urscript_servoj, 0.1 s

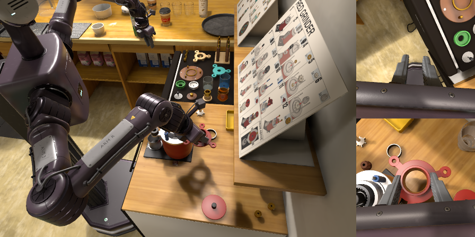R joints 123 81 -112 115 -66 1 -75, 523 -330 216, 50 18 -85, 34 -94 0, 48. L joints 142 59 -141 105 -76 14 -22, 488 369 197, 15 8 -99, 50 -87 1, 23. Torso joints 774. Base. Camera 356 -767 856, 14 64 -76, 95 -29 -7
servoj([2.1513, 1.4102, -1.9518, 2.0038, -1.1606, 0.0160, -1.3019]) # right
rq_move(144) # right
servoj([2.4865, 1.0229, -2.4554, 1.8394, -1.3289, 0.2395, -0.3794]) # left
rq_move(202) # left
set_torso([0.774])
set_base([0.000, 0.000, 0.0000])

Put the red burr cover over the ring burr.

servoj([2.2226, 1.4487, -1.8703, 2.0650, -1.2777, 0.1427, -1.3757]) # right
rq_move(167) # right
set_base([0.000, 0.000, 0.0003])
